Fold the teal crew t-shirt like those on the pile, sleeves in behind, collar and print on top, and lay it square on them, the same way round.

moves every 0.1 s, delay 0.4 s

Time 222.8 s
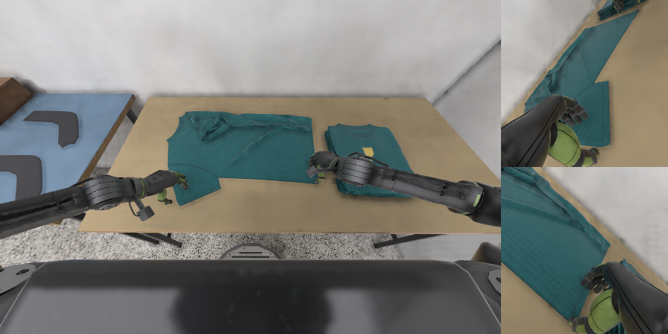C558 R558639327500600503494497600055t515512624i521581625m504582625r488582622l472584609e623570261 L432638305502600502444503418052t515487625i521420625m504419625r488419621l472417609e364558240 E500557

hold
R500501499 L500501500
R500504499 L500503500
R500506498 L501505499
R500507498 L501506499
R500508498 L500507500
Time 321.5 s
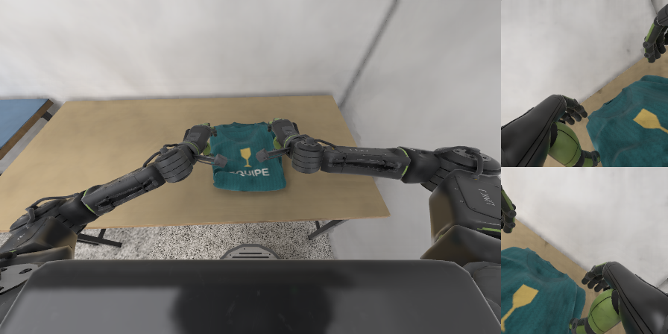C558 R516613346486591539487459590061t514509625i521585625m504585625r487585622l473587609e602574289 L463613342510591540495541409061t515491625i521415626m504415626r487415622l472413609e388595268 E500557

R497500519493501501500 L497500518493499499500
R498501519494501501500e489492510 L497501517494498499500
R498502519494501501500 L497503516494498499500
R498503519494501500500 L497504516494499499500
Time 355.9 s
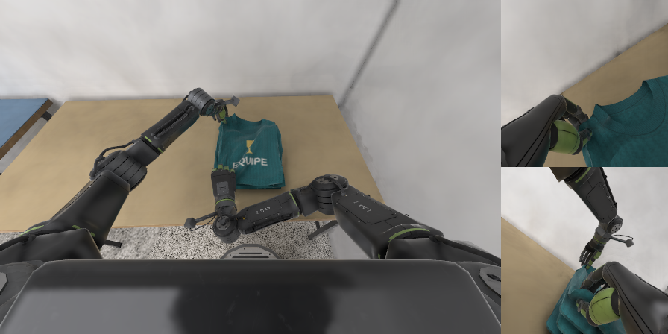C558 R468637320485575565489433574004t516540622i521559625m504560625r487555622l472556609e552604289 L470627387514599507501507400000t517454622i522440626m504445624r488448622l472446609e418588296 E500557

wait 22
L501499500
L501500501
R501500499501500501500 L500500502501500500500
L499501502
L499501502502500501500
R501499498 L500501502
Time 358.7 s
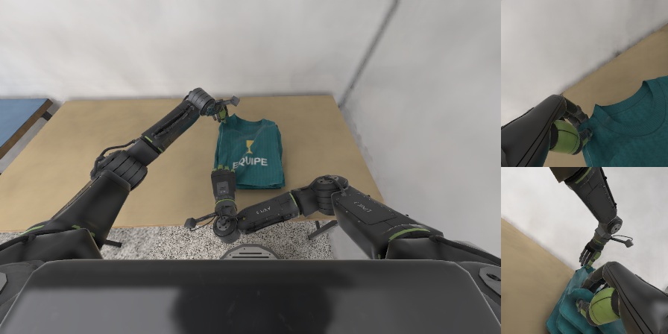C558 R468637320485574565489433573004t516540622i521559625m504560625r487555622l472556609e552604289 L470627388514599507501507400000t517454622i522440626m504445624r488448622l472446609e418588296 E500557

R501500498 L500501502501500500500
R501500499501500500500 L500501502501500500500
L500501502
L500501501501500500500
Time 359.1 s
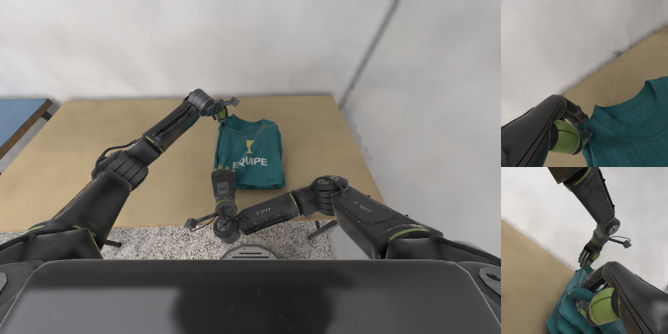C558 R468637320485574566489432573004t516540622i521559625m504560625r487555622l472556609e552604289 L469628389514599509501509400000t517454622i522440626m504445624r488448622l472446609e419588296 E500557

L500499500
hold
hold
hold
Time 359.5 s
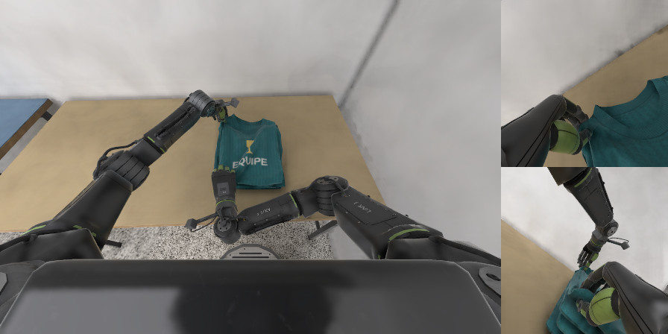C558 R468637320485573567489432572004t516540622i521559625m504560625r487555622l472556609e552605289 L469629390514599510501510400000t517454622i522440626m504445624r488448622l472446609e419588296 E500557

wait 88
R501499498
hold
R501499497t501508498i500493498m500496499r500500499l500502500
R501498497t500497501i500500499m500501500r500506500l500507500
Rt499490502i500505500m500504500r500508499l500509500
Rt499489501i500506500m500505499r500508500l500509500
R501498498t500487501i500509501m500507500r500508500l500508500
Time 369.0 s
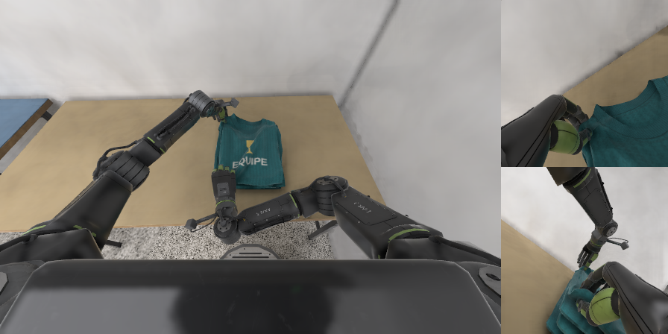C558 R468637320485573567489432572004t516540622i521559625m504560625r487556622l472556609e552605289 L468629390514598510501510401000t517454622i522440626m504445624r488448622l472446609e419589296 E500557

Rt500491501i500505501m500505500e502504495
R501498498t500488501i500506500m500505500r500506500l500506500 L501499499
Rt500488501i500504500m500504500r500505500l500505500
Rt500485500i500506500m500505500r500506500l500506500 L501500500
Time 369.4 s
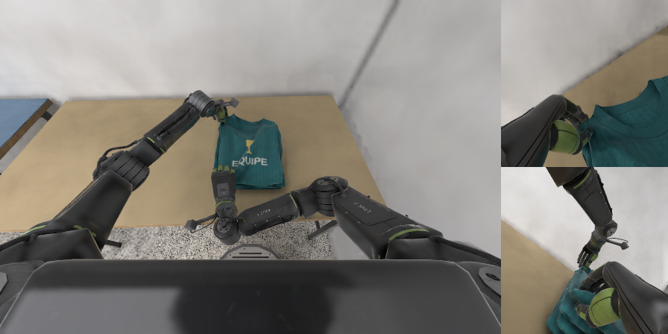C558 R468637320485573567489432572016t515533624i521563625m504564625r487563622l472565609e552605289 L468629390514598510501510401000t517454622i522440626m504445624r488448622l472446609e419589296 E500557

R501500498t500485500m500504500l500505500 L500500500501500500500
R501500496t500486500m500503500 L500499500
R501500495t500490500i500502500m500502500r500502500l500502500 L500500500
R500499494 L500500500
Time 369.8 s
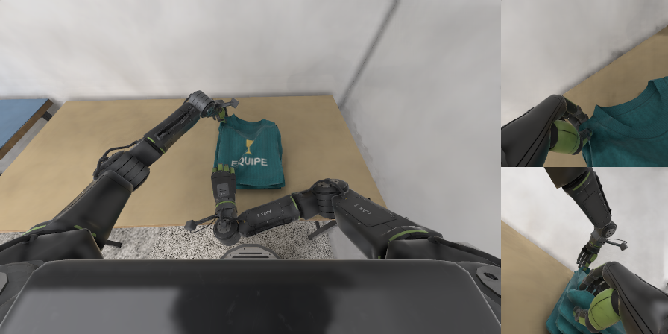C558 R468636319485573567489432572030t515526624i521571625m504571625r487571622l472573609e552606287 L468630391514598510501510401000t517454622i522440626m504445624r488448622l472446609e419589296 E500557

R500498493501499500500t500504501i500502500m500502500r500502500l500502500e502506494 L500499500
R501498492t500507501e504508492 L500499500
R502498493i500502500m500502500r500502500l500502500e504507492 L500499500501500500500
R502498493t500503500
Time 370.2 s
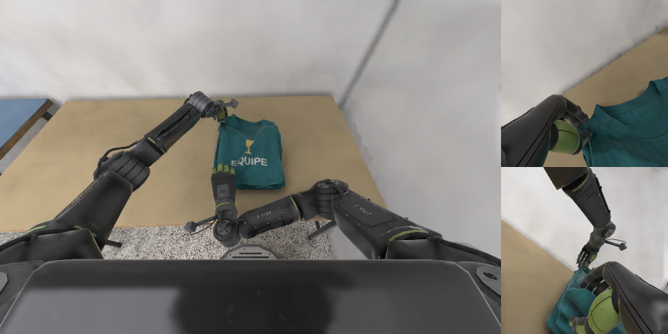C558 R468636318485573566489432572049t515511624i521575626m504575625r487575622l472578610e552607287 L468630391514598511501511401000t517454622i522440626m504445624r488448622l472446609e419589296 E500557

R501498493501499501500t500499500i500502500m500502500r500502500l500502500 L500500499
R501498492 L500500500
R502497492500499500500t500498500i500502500m500502500r500502500l501502500e504505494 L500500500
R502497493500499500500e505507492
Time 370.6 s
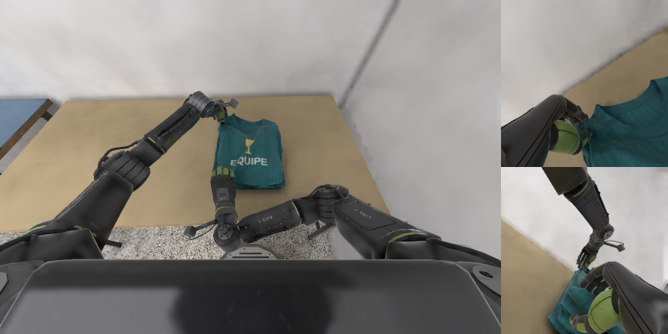C558 R468636315484573567488431572046t515515625i521577626m504577625r487577622l472580610e553609284 L468630392514598512501512401000t517454622i522440626m504445624r488448622l472446609e419589296 E500557

R502497494501499500500t500498500i500502500m500502500r500502500l500502500e505506493
R502496495
R503494495500499500500t500498500i500502500m500502500r500502500l500502500
R503492495499499500500 L500499500
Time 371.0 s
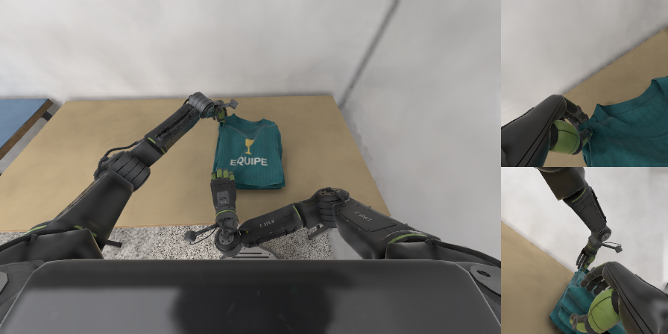C558 R468635312483572567488431571049t515515625i521579626m504579625r487579622l472582610e554611282 L468631392514598512501512401000t517454622i522440626m504445624r488448622l472446609e420589296 E500557

R503490495499499500500t500498500i500502500m500502500r500502500l500502500
R504488495499499500500e506501497
R505487495499499500500t500498500i500502500m500502500r500502500l500501500e508504493
R506486496499499500500e508503496
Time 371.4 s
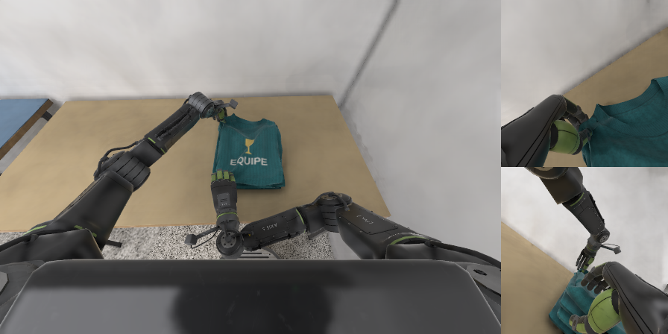C558 R469634310482572567487431571053t515513625i521581626m504581625r487581622l472584610e556612280 L468631392514598512501512401000t517454622i522440626m504445624r488448622l472446609e419589296 E500557

R507485497499499500500t500498500i500502500m500502500r501502500l500502500
R508484500499499499500
R510485502498499499500t500498500i500502500m500502500r500502500l500502500
R515485505498500500500
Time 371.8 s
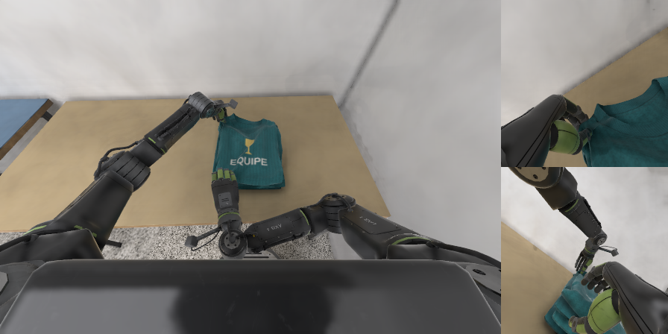C558 R470629308481573565486432572057t515511625i521583626m504583625r487583622l472586610e558613279 L467631392514598512501512401000t517454622i522440626m504445624r488448622l472446609e420589296 E500557

R521484507498500500500t500497500i500502500m500502500r500502500l500501500
R525483511497500500500e525487509
R528483513497500499500i500502500m500502500r500502500l500501499e528484509
R531484515498500499500t500499500e532483506
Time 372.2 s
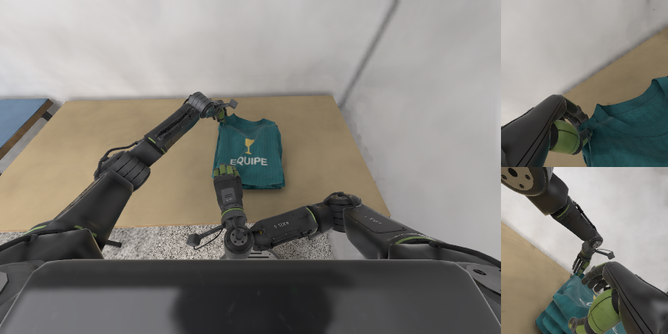C558 R474623309481575563484434573061t515509625i521585626m504585625r488585622l472588609e561612280 L467631392514598512501512401000t517454622i522440626m504445624r488448622l472446609e420589296 E500557

R533485515498500499500t500498500i500502500m500502500r500502500l500502499e535482503
R534487515497500500500l500504499e536481500
R533488513497501500500t500497500i500503500m500502500r500503500l500506498e536480498
R532490512498501499500r500502500e533480496
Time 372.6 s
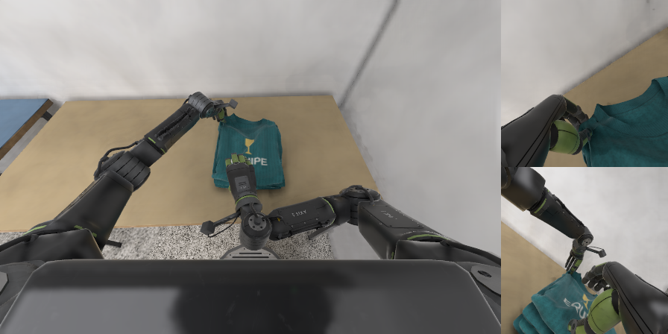C558 R484616313481578560483437576065t515507625i521587626m504587625r488587622l472589609e572607283 L467631392514598512501512401000t517454622i522440626m504445624r488448622l472446609e419589296 E500557

R530491511498501499500t500497500i500503500m500503500r500503500l500504499e532481494
R530493509498502500500e530482491
R530493509498502500500t500498500i500502500m500503500r500502500l500502499e530481489
R530493508499502500500e529480488
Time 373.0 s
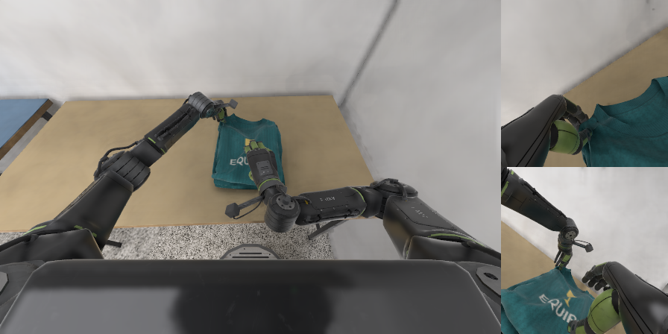C558 R498611320482580557483441579069t515505625i521589626m504589625r488590622l473590609e587599283 L467631392514598512501512401000t517454622i522440626m504445624r488448622l472446609e419589296 E500557

R530494508499502500500t500498500i500502500m500502500r500502500l500502499
R530494508499502500500
R530494507498502500500t500498500i500502500m500502500r500503500
R529495507r500502500
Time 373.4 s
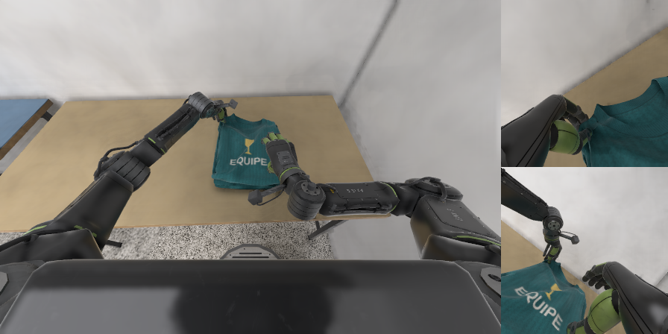C558 R511608325484582555484443581075t515502625i521592626m504592625r487592622l473594607e600591279 L467631392514598512501512401000t517454622i522440626m504445624r488448622l472446609e419589296 E500557

R528496507499501499500t500498500i499502500m500502500r500502500l500502499
R528496506499502499500
R527496505498502500500t500498500i500502500m500502500r500502500
R526496505l500501500e515478482
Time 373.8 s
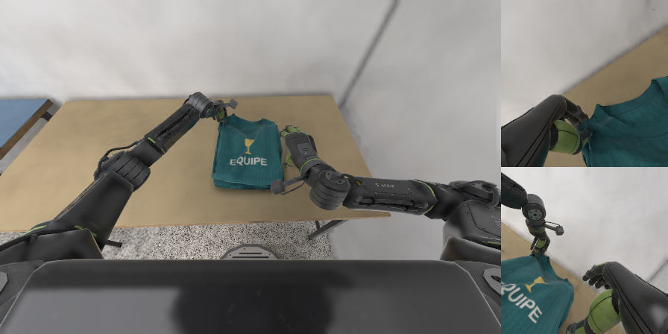C558 R525606329485583553487445583079t515500625i522594626m504594625r487595622l473595607e612582272 L467631392514598512501512401000t517454622i522440626m504445624r488448622l472446609e419589296 E500557

R525497505499501500500t500498500i500502500m500502500r500502500l500501500
R524497504499501499500
R523497504499502499500m500502500l500501500
R522498504t500499500
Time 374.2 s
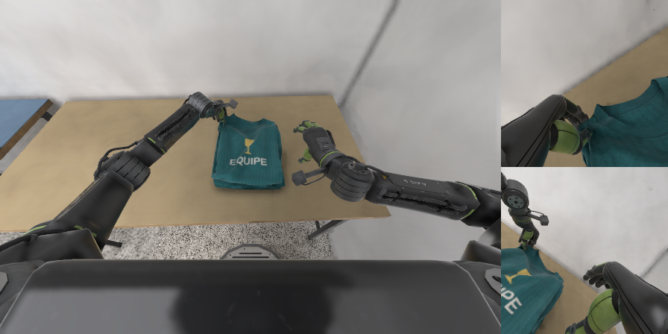C558 R537605332487585551488447584084t515497625i521596626m504596625r487597622l473597606e621573264 L467631392514598512501512401000t517454622i522440626m504445624r488448622l472446609e419589296 E500557

R521498503499501500500i500501500r500501500l500501499
R519498503
R516498503500501500500
R509499501
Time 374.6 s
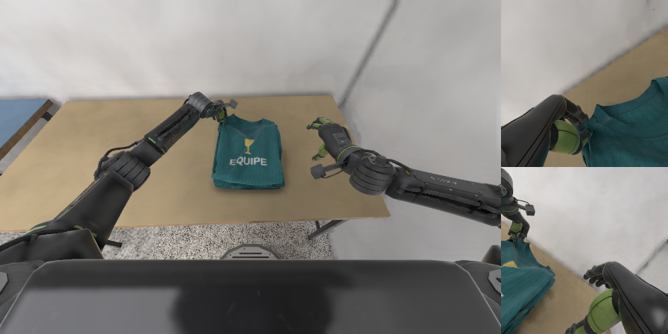C558 R548604334488586550489449585088t515495625i521598626m503598625r487599622l472598606e626566256 L467631392514598512501512401000t517454622i522440626m504445624r488448622l472446609e419589296 E500557

R502499499
hold
hold
hold
